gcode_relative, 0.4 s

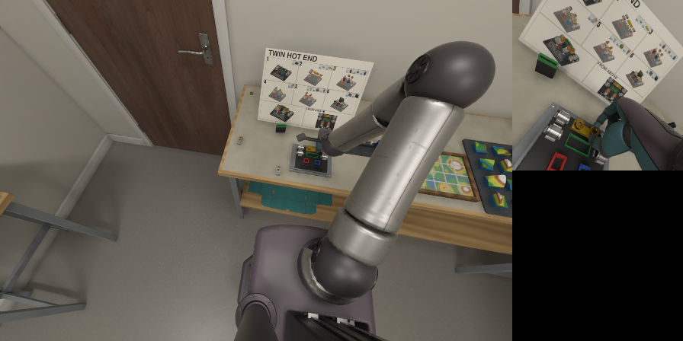R 541 -24 44, 5 -1 -100, 99 -11 5, 4, tips 15 33 124, 15 61 126, 6 44 68, -10 41 59, -21 40 54. Base. Camera 6 162 791, 46 7 -88, 14 -99 0

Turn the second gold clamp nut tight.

G91 G1 X0.0 Y0.0 Z0.0 A0.0 B0.0 C0.0 S11.4
M100 (thumb) -4.9 -10.3 1.3
M100 (index) 2.0 11.3 2.3
M100 (middle) 0.1 0.1 3.7
M100 (ring) 0.2 -0.2 2.7
M100 (little) -0.2 -0.5 2.5
